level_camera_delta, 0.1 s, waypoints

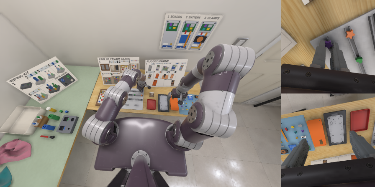R 264 661 312, 0 100 0, -100 0 6, 94. L 9 879 522, 0 100 0, -67 0 -74, 17. Base. Camera 1711, 0 88 48, 100 0 0

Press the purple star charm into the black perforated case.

R500500500500500500500 L500491500501500500484 B500501500
